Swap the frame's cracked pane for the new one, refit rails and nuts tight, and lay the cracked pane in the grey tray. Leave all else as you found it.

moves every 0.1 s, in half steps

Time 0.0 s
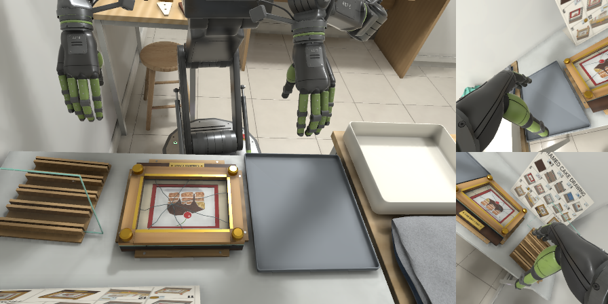C548 R432614387500600501519501402096t515488623i521606624m504606625r487607622l472604602e384540468 L539603374501600500481500598096t515512623i521394624m504394625r487393622l472396602e589583446

R501498504 L501498504
R501492504 L501492504
R502478502e502480498 L500478502e498480498
R502460502e502462498 L502460502e498464498
R502448502e502454500 L502450502e498454498
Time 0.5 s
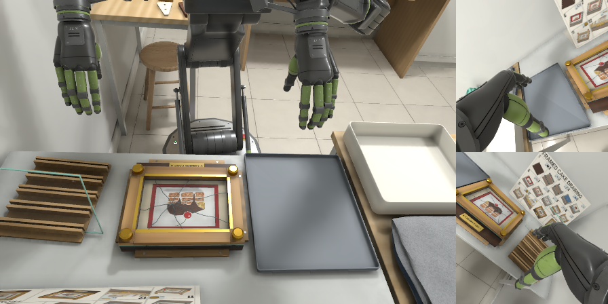C548 R432609387500600501519501402096t515488623i521606624m504606625r487607622l472604602e384536469 L539599374501600500481500598096t515512623i521394624m504394625r487393622l472396602e589579445

R503452504e500458500 L503454504e498458498
R501454504e500460498 L503454504e498458498
R501464504e499460496 L501464504e500462500
R500480502e501472494 L500480502e500476502
hold
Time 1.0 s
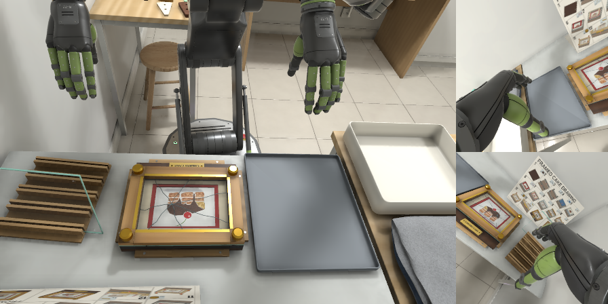C548 R432599387500600501519501402096t515488623i521606624m504606625r487607622l472604602e384525468 L539589374501600500481500598096t515512623i521394624m504394625r487393622l472396602e589568446

hold
hold
hold
R503496504
B503502495
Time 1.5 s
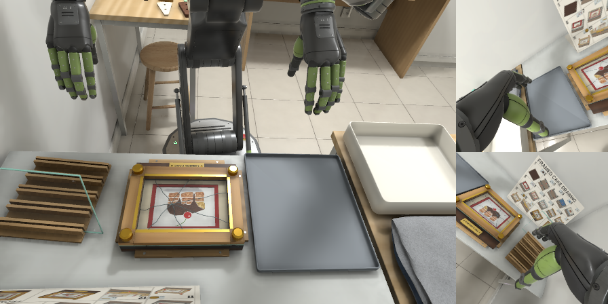C548 R432599387500600501519501402096t515488623i521606624m504606625r487607622l472604602e384525468 L539589374501600500481500598096t515512623i521394624m504394625r487393622l472396602e589568446

B510505485
B518510471
L506502497 B527515459
B535519448
B541521439
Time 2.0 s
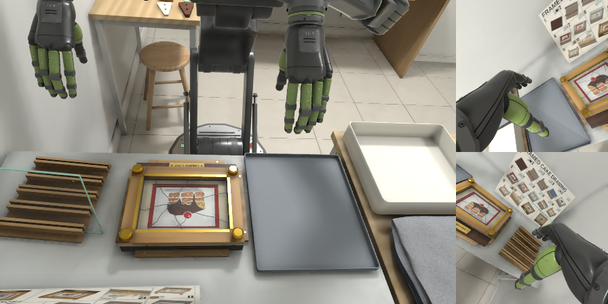C548 R423599386500600501504501400096t515488623i521606624m504606625r487607622l472604602e387525472 L528589358501600500495500600096t515512623i521394624m504394625r487393622l472396602e588568425

B545523432
B547524427
B548524426
B548523428
B546522431
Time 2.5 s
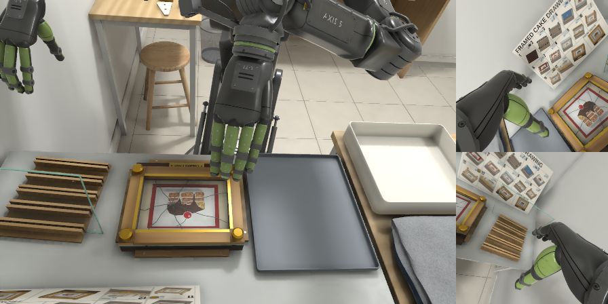C548 R406599388500600501477501403096t515488623i521606624m504606625r487607622l472604602e395525482 L499589333501600500523500597096t515512623i521394624m504394625r487393622l472396602e575568381

B540521438
B534518447
B528515457
B520511468
B511507482
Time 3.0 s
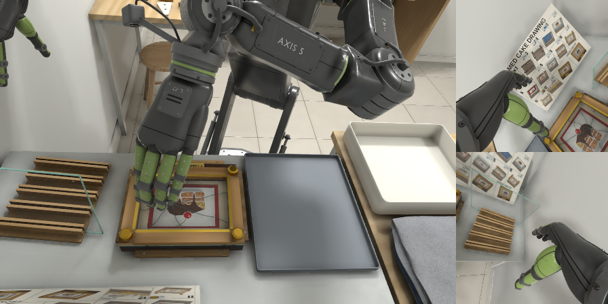C548 R396599392500600501461501408096t515488623i521606624m504606625r487607622l472604602e401526487 L478589321501600500539500592096t515512623i521394624m504394625r487393622l472396602e560568354

hold
hold
hold
hold
hold
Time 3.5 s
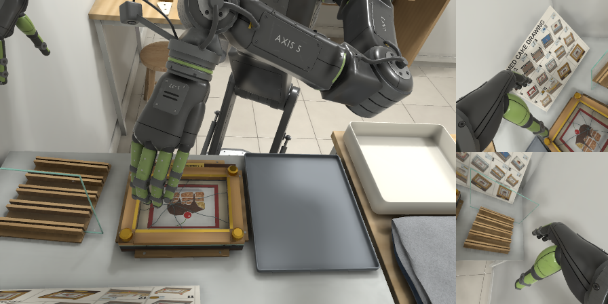C548 R396599393500600500461501408096t515488623i521606624m504606625r487607622l472604602e402525487 L478588322501600500539500592096t515512623i521394624m504394625r487393622l472396602e559568352

hold
hold
hold
hold
hold
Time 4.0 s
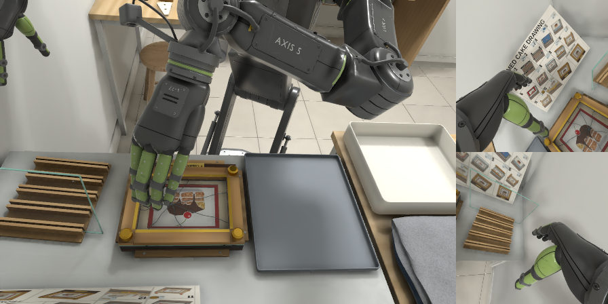C548 R396599392500600501461501408096t515488623i521606624m504606625r487607622l472604602e402525487 L478589322501600500539500592096t515512623i521394624m504394625r487393622l472396602e559568352

Li501500500r500505501
Lm501500500r500528499l501515506
Li502500500m502500500r501560478l505546502
Lr502557452l507562477
Lr505531448l505545454
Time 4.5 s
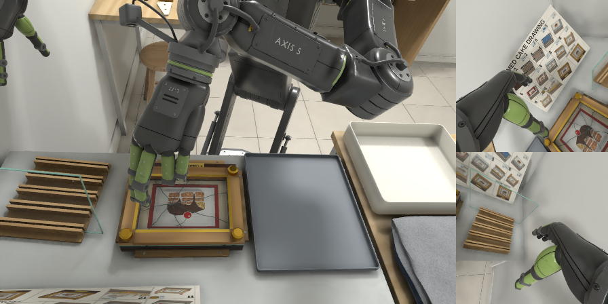C548 R396599392500600501461501408096t515488623i521606624m504606625r487607622l472604602e402525487 L478589322501600500539500592096t515512623i523395624m506394625r490459586l477455592e559568352

Ll504516459
Ll501501482
Ll500499494
Ll500499497
Ri501500500r500495501 Ll501500498
Rm501500500r500472499l501485506 Ll501500499
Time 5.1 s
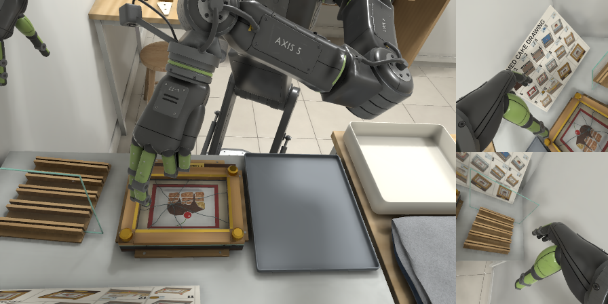C548 R396599392500600501461501408096t515488623i521606624m504606625r487606622l472604602e402525487 L478589322501600500539500592096t515512623i523394624m506394625r490460566l479461560e559568352

Ri502500500m502500500r501440477l505454502
Rr502443452l507438477
Rr505469448l506455454
Rr502494470l504484459
Rr500500493
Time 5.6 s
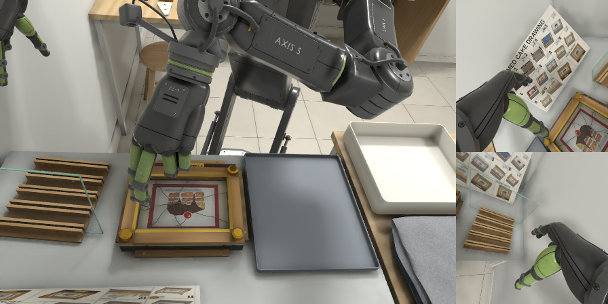C548 R396599392500600501461501408096t515488623i523606624m506606625r490540568l478538563e402525487 L478589322501600500539500592096t515512623i523394624m506394625r490460566l479461560e559568352

Rr500500498l501500497
Rr500500498l501500498
R504498501497502496500
R508498498494506491500
R512498498493512485500l500500499e498506502
R516498497489516476500e499506506
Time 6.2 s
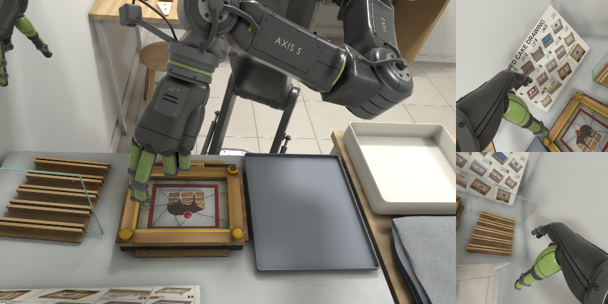C548 R397600391507600497456500410096t515488623i523606624m506606625r490540566l479539560e402527488 L478589322501600500539500592096t515512623i523394624m506394625r490460566l479461560e559568352

R519498494484522469500e496514513
R521494492480526461500e493524518
R524492489477530454500e494528520
R526488485475536446500e494532520
R525482481473540436500e494534522
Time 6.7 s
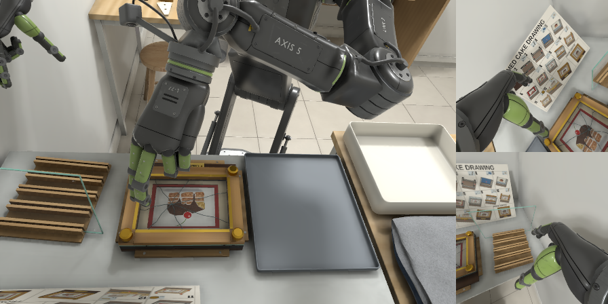C548 R403598388537590476437505422096t515488623i523606624m506606625r490540566l479539560e400533493 L478589322501600500539500592096t515512623i523394624m506394625r490460566l479461560e559568352

R522476479470542429500e494542522
R518470478470544420500e493552526
R514464477469546414500e494556520
R506460476469546406500e495556515
R500460478468546398500e495564517
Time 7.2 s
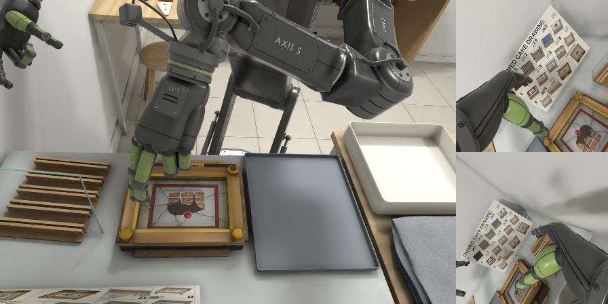C548 R409587378566526430427546449096t515488623i523606624m506606625r490540566l479539560e399546499 L478589322501600500539500592096t515512623i523394624m506394625r490460566l479461560e559568352

R488462480469544392500e498572509
R482466481469542386500e499576504 Le498502502
R475476485471540381500e500580498
R471484485470536378500e501576494
R471500487469532374500e503580485
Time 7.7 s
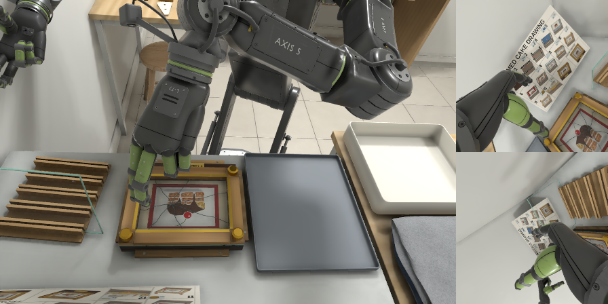C548 R401577372516451415486585448096t515488623i523606624m506606625r490540566l479539560e399565500 L478589322501600500539500592096t515512623i523394624m506394625r490460566l479461560e559569352

R475512487471528371500e506578478
R481530485472524369500e507574474
R490542482473522371500e509572464
R504554477473520373500e510568457
R517562474473520375500e513566451
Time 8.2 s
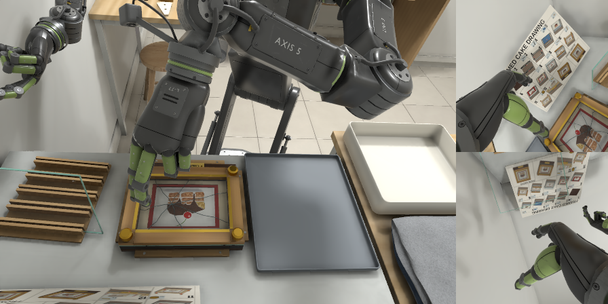C548 R393587367434464434555536425096t515488623i523606624m506606625r490540566l479539560e401585491 L478589322501600500539500592096t515512623i523394624m506394625r490460566l479461560e559569352

R520570469473526375500e517566440
R528580466477534374500e520566427
R546584464484536377500e525560420
R570584464490534386500e528550417
R591578468494532395500e530540415
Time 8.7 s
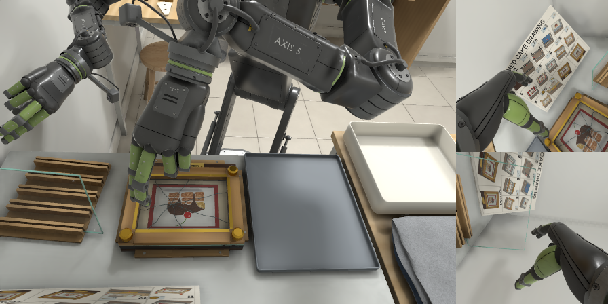C548 R404612358423548458526464410096t515488623i523606624m506606625r490540566l479539560e407601472 L478589322501600500539500592096t515512623i523394624m506394625r490460566l479461560e559568352

R605568473500530406500e530532417
R612554480507528419500e532524416
R616542487513526430500e533516420
R615532494515524440500e534508424 L502498502
R608522501517522450500e532504433
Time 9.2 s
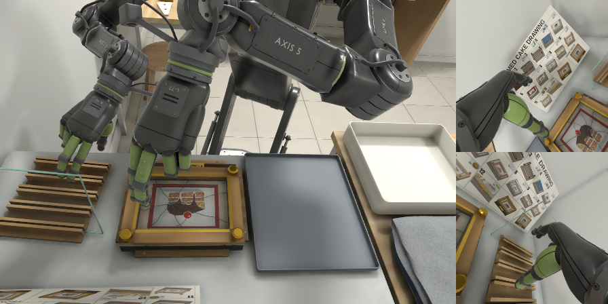C548 R432628354465591477478468408096t515488623i523606624m506606625r490540566l479539560e415607450 L478589322501600500539500592096t515512623i523394624m506394625r490460566l479461560e559569352

R597514507517518460500e529500439
R585508510516516468500e526498448
R574504512515514475500e526496454
R560500513513510481500e521496463
R547498511509508486500e517496470
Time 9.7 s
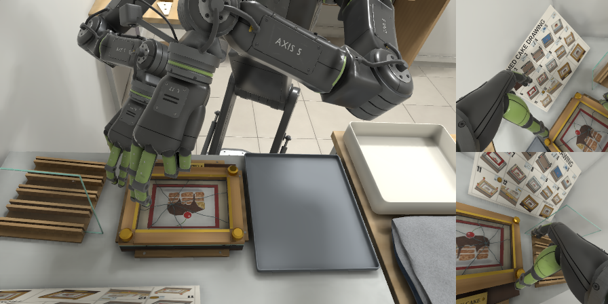C548 R459632357495600496455494411096t515488623i523606624m506606625r490540566l479539560e422607437 L478589322501600500539500592096t515512623i523394624m506394625r490460566l479461560e559569352

R533498510508506490500e512496479
R520498506e507496486
R509496502502500498500
hold
R500498502
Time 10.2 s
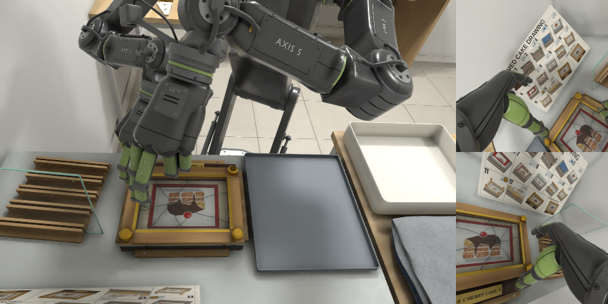C548 R464632358500600500453500412096t515488623i523606624m506606625r490540566l479539560e424606434 L478589322501600500539500592096t515512623i523394624m506394625r490460566l479461560e559569352

hold
hold
R500498502
hold
R501496504
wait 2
R501500496503508504500t500502501i500497501m500498500 L525520505500516500500t500498501i500503501m500502500
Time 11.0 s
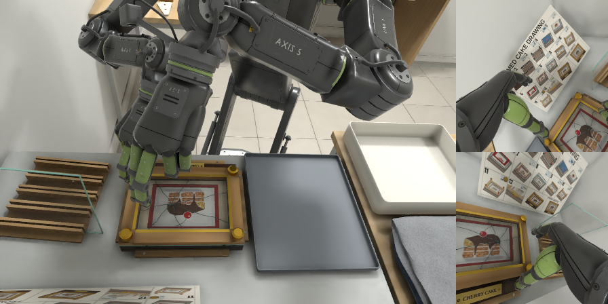C548 R464632359500600500453500412096t515488623i523606624m506606625r490540566l479539560e424606434 L478589322501600500539500592096t515512623i523394624m506394625r490460566l479461560e559569352

R500500490505518507500t500512501i500485501m500488500 L550544506500534500500t500488501i500515501m500512500
R503500485506524509500t500511501 L571560506500548502500t500489501
R503502483508528509500t500513500i501489500m500488500 L581568508500558502500t500487500i501511500m500512500
R498504482508530509500t500512500i501490500m500488500 L587578509500562500500t500488500i501510500m500512500
R496504480508530509500t500513500i500489500m500488500 L585580510500562500500t500487500i500511500m500512500
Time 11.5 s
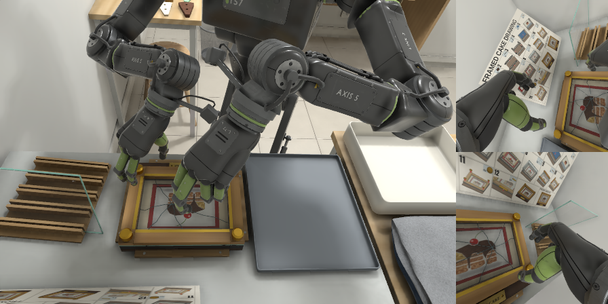C548 R463633354494600507434501425069t515505624i524587626m506590625r490540566l479539560e432606425 L497606323501600500576500565069t515495624i524413626m506410625r490460566l479461560e586581355

R494504479506528509500t500514500i500489500m500488500 L577578509500558502500t500486500i500511500m500512500
R493504477506524509500t500501500i500499500m501496500 L567576509500550502500t500499500i500501500m500504500e573518530
R493506473505518507500t501515498i499493499m500493498r500500498l500500499 L550570506500538500500t501485498i499507499m500507498r500500499l500500499
R492508469503512504500t500502500i500496500m500495500r499500500l500501500 L532562506500526500500t500498500i500504500m500505500r499500500l499500500
R487512456t500503500i500496500 L515554505t500497500i500504500l499500500
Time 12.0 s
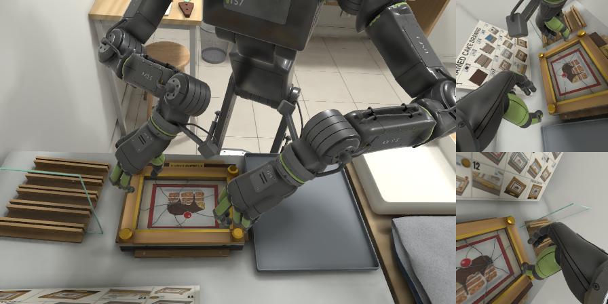C548 R462635348490598514421500439042t516520624i523576625m506577624r490540565l479539559e441603416 L512625325499600500596501530042t516480624i523424625m506423624r490460566l479461559e604587362

R483516442t501515498i500492499m500493499r500500499l500500499 L505548503t501485498i500508499m500507499r500500499l500500499
R480520429t503535489i498482496m500484495r500500497l500500497 L498544502500500498500t503465489i498518496m500516495r500500497l501499497
R480522418t499497500i500502500m500501500r501500500l501500500 L498540502t499503500i500498500m500499500r500500501l501500500
R483520426r500500502e542456457 L498530502r500500502
R487514443498500500500r500500502l500500502e531452463 L500522502r500500502
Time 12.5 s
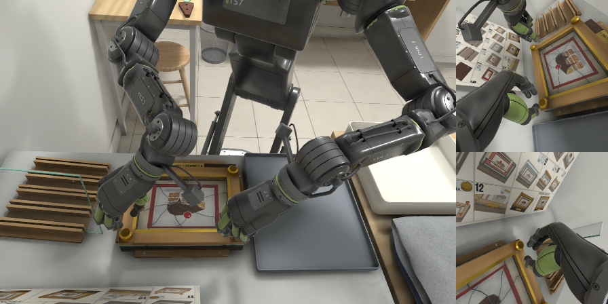C548 R457641329489598515420501440020t516534622i523568624m506569624r490540565l479539558e451595407 L513638325500600500596500527019t516466622i523432624m506431624r490460565l479461558e604591364

R490506471e518470478 L499510504
R495500493
hold
hold
hold
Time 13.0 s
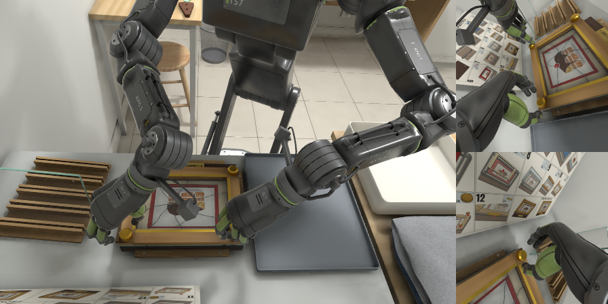C548 R455642323489598514420500440040t515520624i524574625m506574625r490540566l478539560e453591404 L513640325500600500596500527040t514480624i524426625m506426625r490460566l479461559e604592365

hold
hold
L499496504
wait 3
R501504504 L498506502
R501512504 L499516504
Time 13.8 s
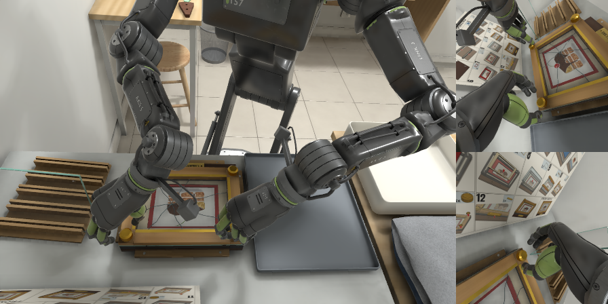C548 R455642323489598514420500440040t515520624i524574625m506574625r490540566l478539560e453591404 L513640325500600500596500527040t514480624i524426625m506426625r490460566l479461559e604592365

R501516504498500498500e500498498 L497522505500502500500
R501518504498498498500e496494499 L497522505
R501514504e500496498 L497520505
R501510504t500505500i500495500m500495500e504498497 L499514504t501495500i500505500m500505500
Rt500512500i500489500m500489500 L499506504t501488500i500511500m500511500
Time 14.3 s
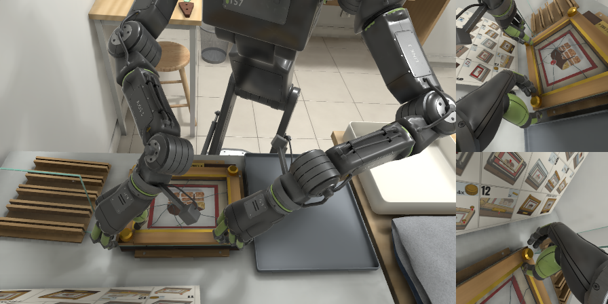C548 R456647323490599514420500439039t515520624i524574625m506574625r490540566l478539560e452591404 L513647325500600500597500526039t515480624i524426625m506426625r490460566l479461559e603595366

Ri500488500m500489500 Li500512500m500511500
Rt501501500i500500499m500501500 Lt500499500i500501500m500501500
Rt503509497i499497498m500500498r500501498l501500498 Lt501489497i499505498m500505498r500500498l500500499
Rt503521492i498492496m500494496r500500497l501500497 Lt502477491i498511496m500511495r500500497l500500497
Rt504529488i498486496m500487495r500500497 Lt503468486i498517494m500516493r500500497l501500497
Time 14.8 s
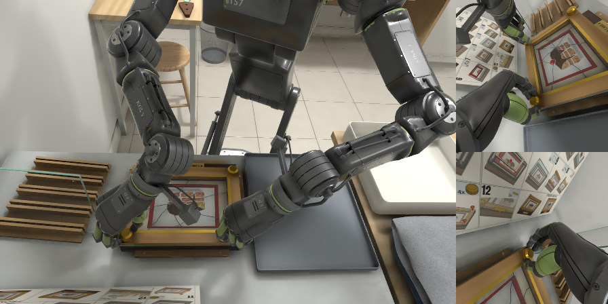C548 R456648323490599513421500439021t515530623i523567624m506564623r490540564l479539558e452591404 L513647326500600500597500526017t516468623i523437625m506436624r490460564l479461558e603595366

Rt503527489r500500497l501500497 Lt503470487r500500497
R496498503500494500500t503528489i498482495m499489497r500500497 L498496500500494500500r500500497l501499498
R496498503500462500500t503529488i498481494m499489496r500500497l500500498 L496496503500462500500r500500497l501499498e498532519
R497498505500428498500t503531487m499488495r500500497l500500498 L497498505500430500500r500500497l500500498e488570541
R497498505500410498500i499486496m500487495l500500498 L499498504500410500500i497514495r500499497l500500498e474574544
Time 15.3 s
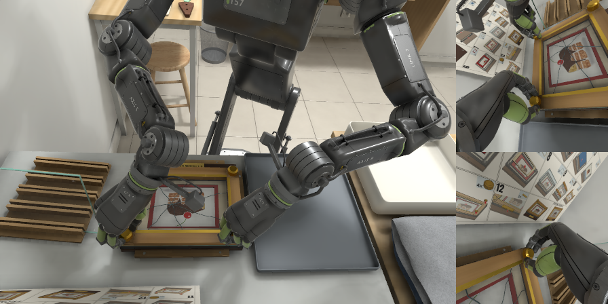C548 R456648323487599511434500425016t515531623i523562624m505561623r490540560l479540555e443593409 L513647325500600500590500544015t515467623i524438624m507437624r490460560l479460555e602602370

R497498505500400500500t503531487m500488495r500501497l500501498 L498498502500398498500
R497498505500396500500e427490543 L498498502500396498500t506471487r500499498l500499498
R497498505498406498500i497485495l500501498 L498498500500406500500
R497498505498416498500 L498498500500416500500
R497498505498430500500t503529488i496483494r499501499l500501499 L500498500500430498500t506470487r500499499l500499499
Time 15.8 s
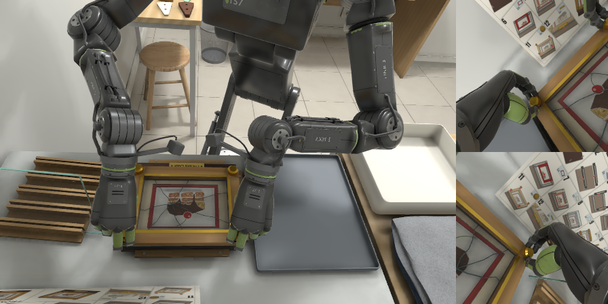C548 R456648324483599497516500401015t516532623i524564625m506561624r490541557l478541552e426591419 L512647326499600500522500598015t514468623i524438624m507437624r490459557l479459552e588615377

R498498502500460500500t501528488 L500498500500460498500
R502498502500486500500t500526489m500490495r500502499
R503498504 Lr499499499
L500498502
Rt500524490m500492496
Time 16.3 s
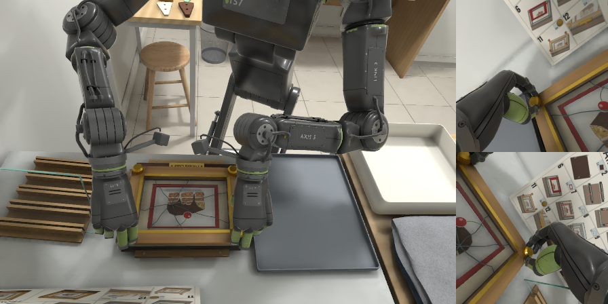C548 R455648324484598492540499408014t516533623i523566626m505559623r490543556l478542551e424591420 L512647326500600500497500600015t515468623i524438624m507437624r490458556l478458551e583617377

R503498504t500516494i499487496m500495497 Lt504479492i499509497m499509496
R504500501502502500500t500504499i500497499m500499499 L502500500500502500500t501495499i500502500m500502500
R506502499502514500500t500499500i500502500m500501500 L504502499500516500500t500502500i500498500m500499500
R506502499502546500500t500497500i500504500m500503500e525520491 L502500500500548500500t500503500i499496500m501496500
R506500499502574502500t501493500i500507500m500507500r500499501l500500501 L502500502500574500500t500507500i500493500m500493500r500501501l500500501
R504498499500590502500t501507499i500493499m501499501r500498509l501498508 L504498501500590500500t500491499i499503500m499503500r500502509l501502508
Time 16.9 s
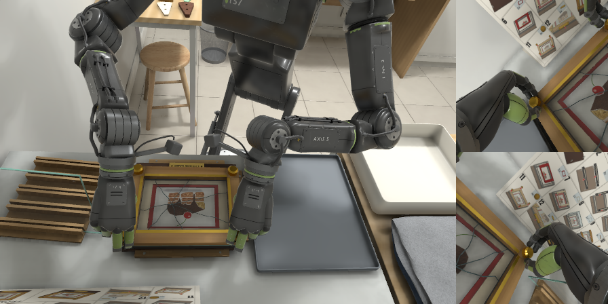C548 R456648323483599499510500401023t514529623i523570626m505563623r490542556l478542551e429593418 L512647326500600500528500596024t516472624i524434625m507433624r490458556l478458551e591614376

R502498500500602502500t502518496i500487497m501493499r500498507l501498506 L502498502500600500500t501480495i499510498m499510498r500501506l501502505
R500498500500604500500t503527492i499483496m500488497r499500501l501500501 L502496502500602500500t502473492i498514497m499514496r500499501l501500501
R500496498498598500500t504523492 L500496500500598500500i499513496r500500497e530444468
R500496500500592502500t506523492m499491496e590472448 L498496500500590502500t501478492r500500497l500499498
R498496502500566502500r500501497l500500498e567464456 L498494500498564502500i498512496r500499497l500500498e501462473
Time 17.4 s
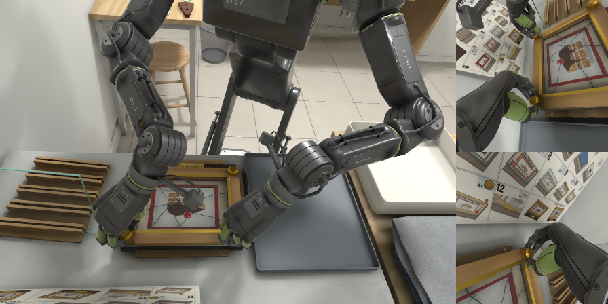C548 R456648323489599512428501430015t511533623i525564625m506561624r490541560l479541555e449593407 L513647325501600500593499537015t516467624i524437625m505437624r490459560l479459554e602601369

Rt508523491l500500498 Lr500499497l500499498
R495496505500480502500t509523491m501490496r500501497l500500498e476496505 L496496503500480500500e498516511
R495498505500436502500 L498498502500434500500r500499498l500499498e490554534
R496498503500410500500t508523491i496488496r500501498l500501498 L498500502500408500500
R498500500500396500500 L498500502500396500500
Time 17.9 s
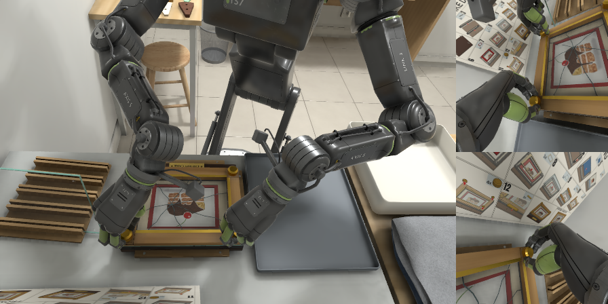C548 R456648324485599508452500413014t517533624i524565625m506560624r490542556l478541552e439592411 L513647326500600500578500562015t515467624i524437625m505437624r490457556l478458551e600607373

R502500500500392500500e425490543 L500502500502392500500
R502500500498402498500t501522492i498486495m499493496 L500502498500402500500
R504500499498414498500 L502502500500414498500
R504500499498428498500t500515495i498490497m500494497 L502502500500426498500t502484495i499508498m500507498
R504500499498458500500t500505499i499497500m501498500 L504502499500458500500t501495499i500502500m500502500
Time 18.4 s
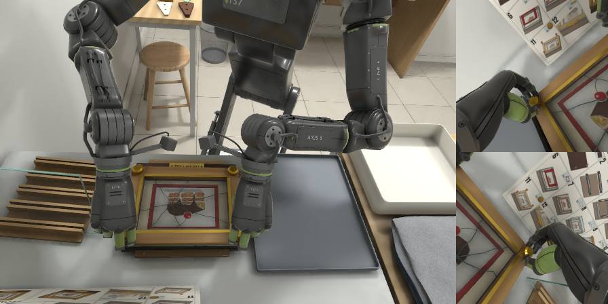C548 R455648323484599496528500404014t518533624i524566625m505560624r490543556l478542551e425589418 L512647326499600500510500599015t515467624i524437625m505437624r490457556l478458551e584618378

R506500501498494500500t500499500i500501500m501502500 L504502499500496500500t500501500i500498500m500499500
R508500500500538500500t499497500i501503500m500504500e521532502 L504500499500538498500t500503500i500496500m500497500
R506500501500572500500t500495500i500505500m500507500r500500501e542548496 L504500499500572498500t500506500i500494500m500494500
R504500499500590500500t499506499i500494499m500496500r500498510l501497508 L504498501500590500500t500492498i499504499m501503499r500502509l501503508
R504498499500600502500t501517495i499488497m500490497r500498507l501498506 L505498503500600500500t501481495i498510498m501509498r500502507l501502506
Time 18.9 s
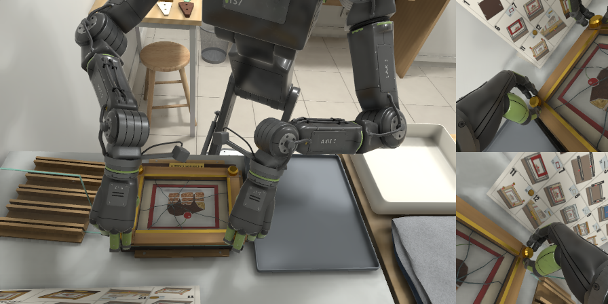C548 R456648323484599501494501400022t516530624i524568626m506564625r490542559l478540553e432596417 L512647325500600500543500590023t516471624i524433625m506433625r490458558l478459553e594613376

R502498500500604502500t502526491i498484496m499485495r500500502l501500502 L502496502500604500500t502472491i498515497m500514496r500500502l501501502
R502496498498600502500m499490496r500500497l501501498 L500496500500600502500r500500497
R502496500498594502500t506524491r500500497e589472446 L498496500498594502500t501476491i498513496r500500497l501499498e511452465
R500496502498568502500i498487496m500493497r500500497l500500498e562462455 L498496500498566502500i498512496r500499497l500499498e502460471
Rt510524491l500500498 Lr500499497l500500498
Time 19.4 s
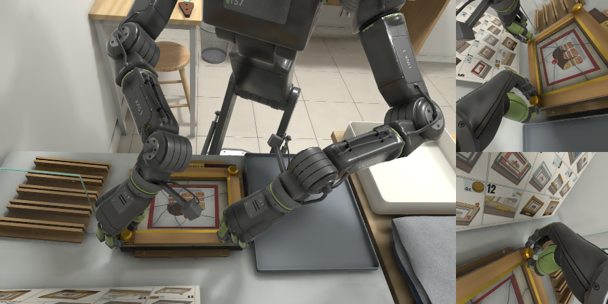C548 R456648323489599513422500437014t509533623i526565625m505559625r490541560l479540554e451592405 L513647325500600500596500528016t516468624i523437625m506437625r490459559l479459554e601601369

R496496503500480500500t511522492i496487496r500501497l500500498 L498496502500480500500e496518513
R498498502500436500500t511521493i495488496m500493496l500501498 L498498502500436500500r500499498l500499498e489556537
R500498502500410500500t509518494i496489496m500495497e416506541 L498500500500408500500
R500500500500396500500t505515495i497489496m501498498r499501499 L500500500500396500500e460556534
R502500498500392500500t502517494i498487496m501496498l500501499 L500502498500394500500
